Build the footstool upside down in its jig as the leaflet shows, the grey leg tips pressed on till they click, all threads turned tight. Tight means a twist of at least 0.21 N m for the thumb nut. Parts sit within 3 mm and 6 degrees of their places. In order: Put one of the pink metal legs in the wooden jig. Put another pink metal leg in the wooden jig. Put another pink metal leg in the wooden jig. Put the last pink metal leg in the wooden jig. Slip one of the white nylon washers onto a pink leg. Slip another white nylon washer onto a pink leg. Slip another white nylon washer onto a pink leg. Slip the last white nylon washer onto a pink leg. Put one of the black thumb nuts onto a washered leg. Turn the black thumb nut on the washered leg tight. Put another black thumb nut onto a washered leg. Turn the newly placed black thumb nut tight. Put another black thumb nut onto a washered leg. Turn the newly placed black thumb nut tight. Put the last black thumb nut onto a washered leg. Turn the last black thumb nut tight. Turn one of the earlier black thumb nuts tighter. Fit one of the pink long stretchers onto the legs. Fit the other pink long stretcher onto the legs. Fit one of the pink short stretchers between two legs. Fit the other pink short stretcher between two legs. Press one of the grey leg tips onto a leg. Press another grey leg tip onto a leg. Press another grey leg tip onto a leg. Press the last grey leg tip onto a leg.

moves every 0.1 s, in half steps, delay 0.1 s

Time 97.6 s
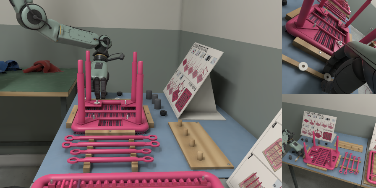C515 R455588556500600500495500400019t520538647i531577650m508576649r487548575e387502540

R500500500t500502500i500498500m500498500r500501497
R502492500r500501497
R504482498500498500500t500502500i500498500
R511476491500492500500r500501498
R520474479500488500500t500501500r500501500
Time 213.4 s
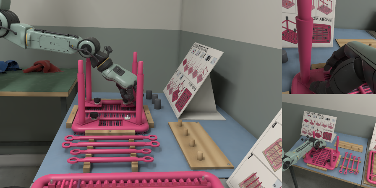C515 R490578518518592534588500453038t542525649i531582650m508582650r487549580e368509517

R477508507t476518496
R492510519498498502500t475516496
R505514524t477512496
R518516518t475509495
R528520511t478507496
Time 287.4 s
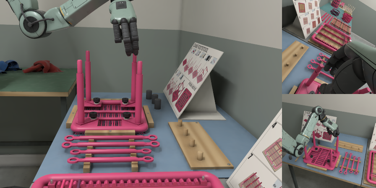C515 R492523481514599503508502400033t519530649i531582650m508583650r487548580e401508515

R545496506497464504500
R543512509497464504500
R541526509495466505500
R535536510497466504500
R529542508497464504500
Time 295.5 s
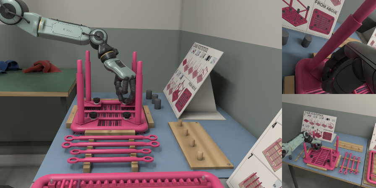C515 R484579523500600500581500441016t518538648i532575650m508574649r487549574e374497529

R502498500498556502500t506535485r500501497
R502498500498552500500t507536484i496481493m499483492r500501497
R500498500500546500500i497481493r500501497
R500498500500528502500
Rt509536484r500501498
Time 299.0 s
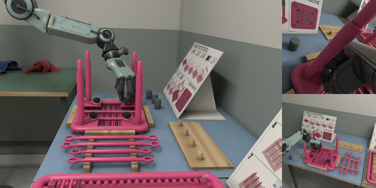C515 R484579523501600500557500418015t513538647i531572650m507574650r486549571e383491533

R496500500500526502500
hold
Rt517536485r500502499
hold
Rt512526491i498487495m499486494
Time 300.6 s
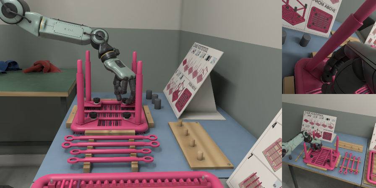C515 R483579523499600500585500447029t517532648i531580650m509580650r486549573e374497529

R502498498500454498500t502503500m499498500r500500505
R500498500502468498500t501506500i500496500m499495500
R502496500502482498500r500500501
R502498500500488500500t500505500i500496500m500495500
R502498500500492500500t500499499i500496500m500500499
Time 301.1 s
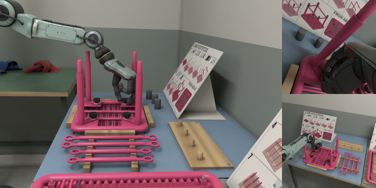C515 R484579523500600500598500478021t519536649i531578650m508576650r486549580e370499525

R500500500t501511497i499496499m500495498r500500499
R500500500500508500500t503526491i498490497m500489495r500500497
R500500500500526500500t504537486i498485495m499484493r500500496
R500498500500540500500t504533487i498486495
R502498500500546500500t505534486i498485495m499483493r500500497
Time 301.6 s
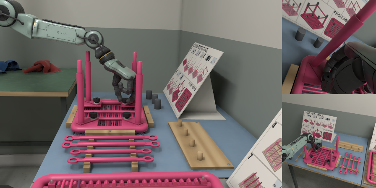C515 R484579523500600500596500473018t518538648i531575650m508575649r487549577e370499525

R502498500500550500500t507537484i497484494m499480491r500500497
R500498498498554500500t509537484r500500497
R500498498498558500500t511537484r500501497
R500498498500560500500t512534486i497488495m500481491r500501497
R498498498500556502500t514529489i497490496m500483492r500501497
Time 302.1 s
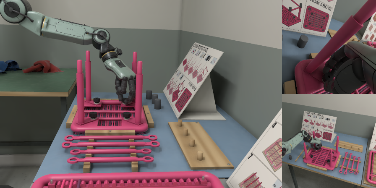C515 R484579523501600500573500431014t512540647i531572649m507576650r487549573e377495531

R498498498500552502500t517532487i497490496m500481491r500501497
R496498498500544502500t518536484i497488495m499479490r500501497
R496496498500526502500t519536484r500501498
Rr500502499
R494498496t520536485m499478490
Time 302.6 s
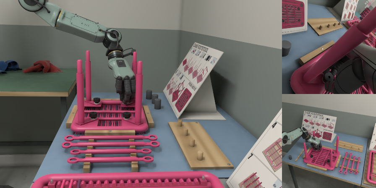C515 R485579523500600500540500408013t510541647i531571648m508576650r486551568e392484536

hold
Rt514524492i497492497m499485494
Rt503506499i499498500m499496499r500499500
Rt499500500i500501500m499500500
Rt500500499m500501500
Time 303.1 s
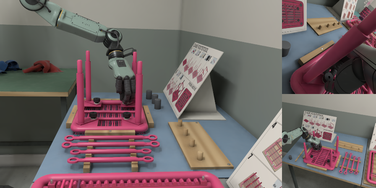C515 R485579523500600500540500408015t510540647i532571649m508577650r486552568e392484536

Rt501500500i500502500
Rt502500500m500501500
Rt501497500i500504500m500504500
R496500500t505491500i500509500m500507499r500499504
Rt508490500i499511500m500505499r500499506
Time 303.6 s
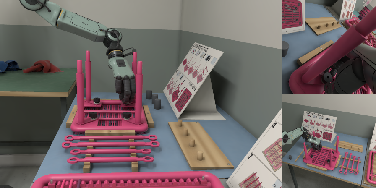C515 R484579523500600500539500408022t510537647i532576649m508580650r486551568e392484536

Rt507493501i498509501m500502500r500499506
Rt505498501i499503501r500499507
Rt502501501i499498501r500499506
Rr500499505
hold
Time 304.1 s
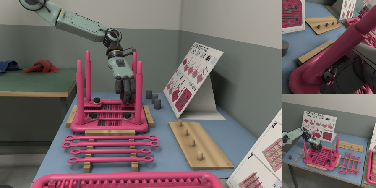C515 R484579523500600500539500408035t519529649i531584650m508583650r487549578e392484536

hold
R500484500t501502500i500498500m500497500
R500466498t501505500i500495500m500495500
R497456486498502500500i500495500m500494500
R496450472496504500500t500504500i500495500m500494500
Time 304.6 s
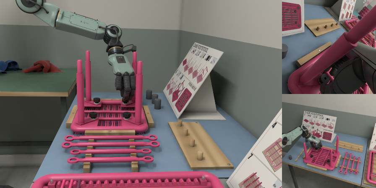C515 R484574523500600500539500408028t519532649i531580650m508580650r487549579e389486536

R495442452496506498500t500504500i500496500
R495436433496508498500t500504499i500498499m500498499
R491434423494508500500t501512497i499494498m500494497r500500497
R489434421494508500500t500501500i500499500m501500500r500499500
R489434419494508500500t500503500i500498500m500498500r500500499
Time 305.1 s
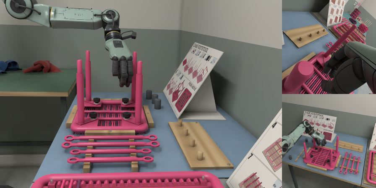C515 R482557507502600496533495406012t520542647i530573649m508573648r487549578e383492530

R489434419494508500500t500507498i500496499m500496499r500500498
R491438425494508500500t500497501i500501501m500501501r500500501
R493444433494508500500r500500502
R493456449494506500500
R496470468496504500500m500502500
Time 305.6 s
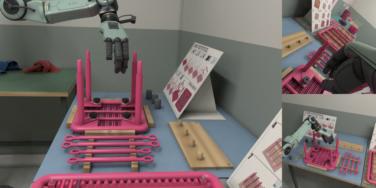C515 R480540486502600491526491404015t520539648i530574650m508574650r487548579e381493523

R499484484
R500494496
hold
hold
R500504500
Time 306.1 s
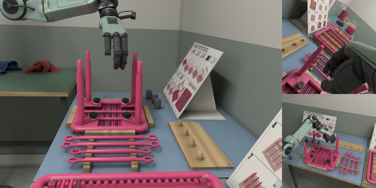C515 R480537483502599490525490404017t520538649i530574650m508575650r487548580e381493522

R500514500e500514500
R500528500e500530500
R500540500e500540500
R500550500e498542500
R500550500e498542500
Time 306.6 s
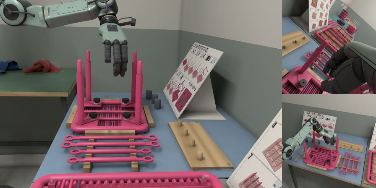C515 R480545483502599490525490404017t520538649i530574650m508575650r487548580e381498522

R500542500e500542500
R500540500e500542500
R500540500e500542500
R500540500e500542500
R500542500e500542500
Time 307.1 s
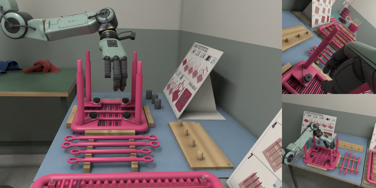C515 R480557483502599490525490404017t520538649i530574650m508575650r487548580e381510522

R500540500e500542500
R500538500e500542500
R500530500e500542500
R500518500e500530500
hold
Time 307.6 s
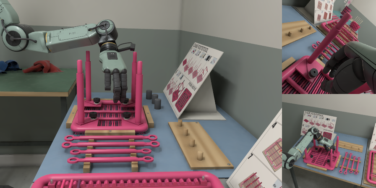C515 R480567483502599490525490404017t520538649i530574650m508575650r487548580e381521522

hold
hold
hold
R497506482498502500500
R495508458496506498500
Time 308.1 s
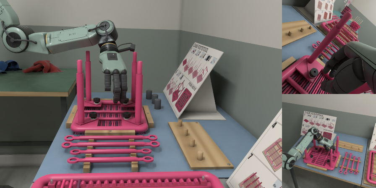C515 R480567483502599490525489404017t520538649i530574650m508575650r487548580e381523522

R491512433496508498500
R490514413494508498500
R489518403494510500500
R489522403492510499500
R488526407492510497500
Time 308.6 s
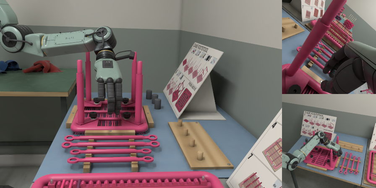C515 R478571461502599485517485403018t520538649i530574650m508575650r487548580e382522515

R490528415492510497500
R492526437494508498500
R496526464496504500500
R499516486496502500500
R500504498
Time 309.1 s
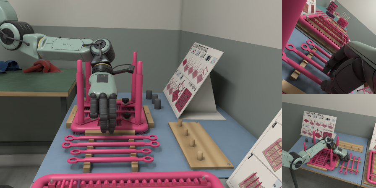C515 R476579444502598480510480403018t520538649i530574650m508575650r487549580e385519508

hold
hold
R500516502
R502530504
R502534504
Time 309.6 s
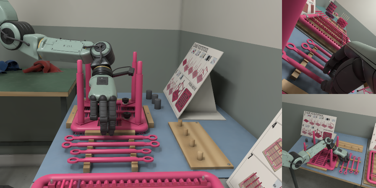C515 R476581444502598479510479403018t520538649i530574650m508575650r487549580e385519508

R500528502
R498518500
hold
hold
Rt500502500i500497500m500499500
Rt500506500i500494500m500495500
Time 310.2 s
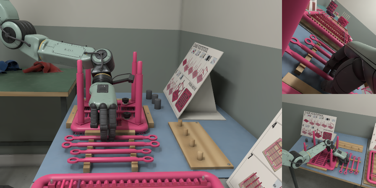C515 R476586444502598479510479403018t520538649i530574650m508575650r487549580e386518508

Ri500493499
Rt500505500i500493499m500495500
Rt500502499i500497499m500499500
Rt500507498i499495499m500498499r500500499
Rt501512496i499493497m500496497r500500496
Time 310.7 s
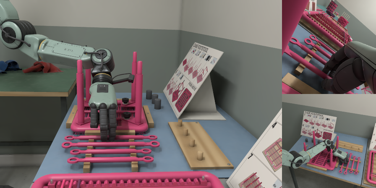C515 R476586444502598479510479403011t520541649i531570651m508571650r487549580e386518507

Rt501514496i499492497m500495497
Rr500500496
Ri498491497m499494498r500500497
Rr500500497
Rr500500497
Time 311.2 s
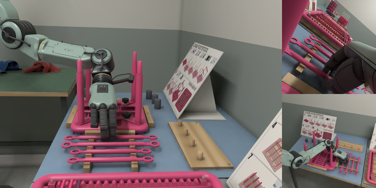C515 R476586444502598479509479403009t520542649i531570650m508570649r487549574e386518508

Rr500501497
R500496500
R502480502m500495498r500501497
R502460502500496500500
R504436502500488500500r500501497
R506416504500482502500
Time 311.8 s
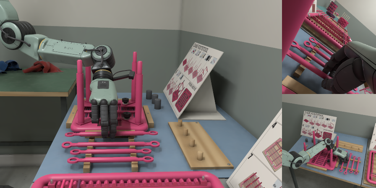C515 R476582444502598479511479403009t519542649i531569650m508570649r487550570e385519508

R510402507500478502500
R510398507500476502500r500501499
R510398505500476502500
R508398505500476502500
R508396507498474502500
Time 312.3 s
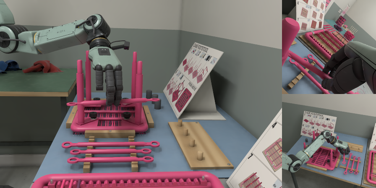C515 R479556446505598480531479407009t519542649i531569650m508570649r486551567e381522508

R507398509498472500500
R507406515498470500500
R508416523496466498500
R510436533496466498500
R511456539498466498500
